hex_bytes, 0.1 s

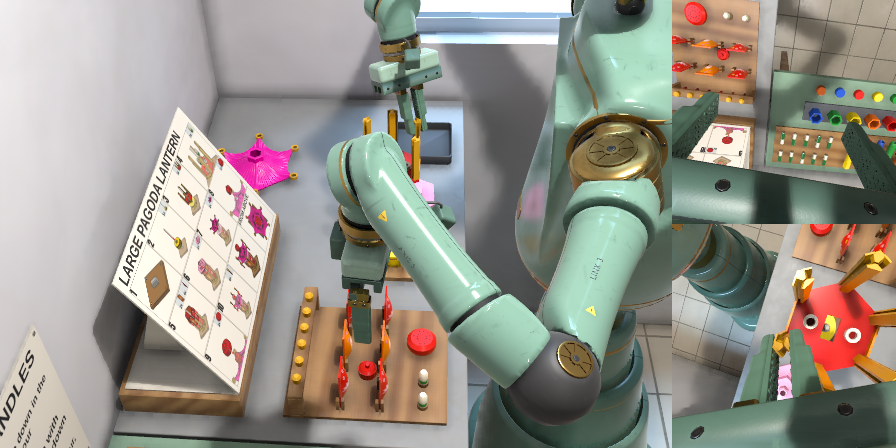R 90 928 1184, 17 91 -37, -91 1 -42, 11. L 3 827 713, 0 100 0, -21 0 -98, 110. Base. Camera 1220, -4 70 71, 100 5 0

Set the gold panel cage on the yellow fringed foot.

7CA7FD872800800800FF3800800800800800800000800800800
